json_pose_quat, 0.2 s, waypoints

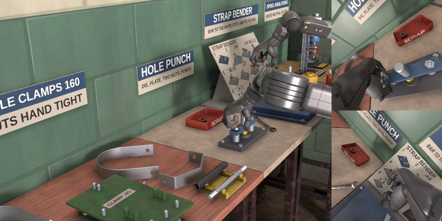R 529 -389 193, 0 0 -100, 100 0 0, 13, tips 17 27 106, 17 67 108, 6 44 74, -9 40 66, -21 39 59. L 551 9 57, -1 0 -100, -100 1 1, 4, tips 18 -33 106, 18 -60 108, 7 -44 66, -9 -40 59, -21 -40 53. Base. Camera 247 1334 606, 37 -87 -33, -92 -38 -4
{"right": {"position": [0.529, -0.389, 0.193], "rotation": [0.001, -0.707, -0.707, -0.001], "gripper": 0.013, "thumb": [0.017, 0.027, 0.106], "index": [0.017, 0.067, 0.108], "middle": [0.006, 0.044, 0.074], "ring": [-0.009, 0.040, 0.066], "little": [-0.021, 0.039, 0.059]}, "left": {"position": [0.551, 0.009, 0.057], "rotation": [0.000, 0.703, -0.711, -0.004], "gripper": 0.004, "thumb": [0.018, -0.033, 0.106], "index": [0.018, -0.060, 0.108], "middle": [0.007, -0.044, 0.066], "ring": [-0.009, -0.040, 0.059], "little": [-0.021, -0.040, 0.053]}, "base": [0.000, 0.000, 0.000]}

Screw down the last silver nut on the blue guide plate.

{"right": {"position": [0.529, -0.390, 0.193], "rotation": [-0.001, -0.709, -0.705, 0.001], "gripper": 0.012, "middle": [0.006, 0.044, 0.073], "ring": [-0.009, 0.040, 0.064]}, "left": {"position": [0.553, 0.009, 0.057], "rotation": [-0.001, 0.524, -0.852, 0.000], "gripper": 0.000, "thumb": [0.019, -0.042, 0.101], "index": [0.020, -0.050, 0.102], "middle": [0.006, -0.044, 0.065], "ring": [-0.010, -0.041, 0.058]}}
